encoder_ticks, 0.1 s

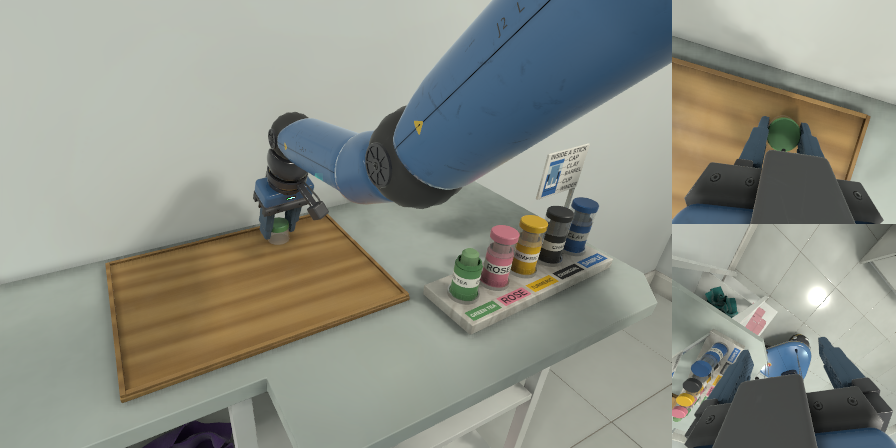R joints 0 38 77 0 -115 10, 637 -213 205, 0 0 -100, -17 -99 0, 94. L joints 32 37 46 -2 -61 6, 620 561 37, 30 23 -93, 61 -79 0, 42. Torso joints 764. Base. Camera -103 397 475, 86 6 -51, 8 -100 1
2045,2483,2926,2048,737,2162,94,2412,2469,2569,2022,1354,2119,42,764,0,0,2048

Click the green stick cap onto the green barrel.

2045,2483,2926,2048,737,2162,94,2412,2466,2584,2022,1342,2118,37,764,0,0,2048
